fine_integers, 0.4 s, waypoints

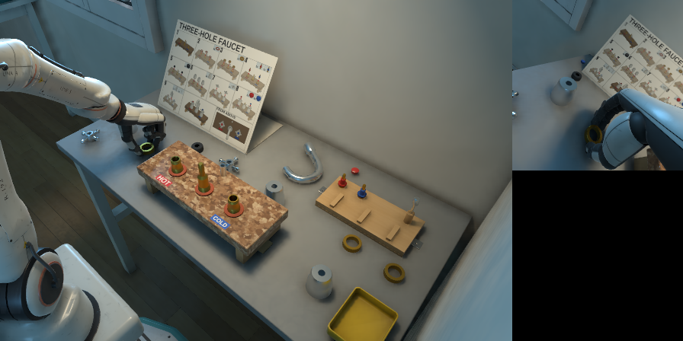R 528 323 21, 0 0 -100, 99 15 0, 36, tips 21 38 176, 34 95 178, 9 95 178, -14 58 85, -30 58 78. Base. Camera 86 -519 777, 54 47 -70, 66 -76 -1
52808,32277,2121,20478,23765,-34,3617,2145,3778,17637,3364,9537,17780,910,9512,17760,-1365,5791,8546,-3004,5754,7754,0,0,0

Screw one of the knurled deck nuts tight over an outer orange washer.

52770,32246,4350,20132,24070,-3,2148,2229,4954,17357,3262,8846,17611,899,8850,17565,-1473,5892,8124,-3028,5871,7287,9,19,1
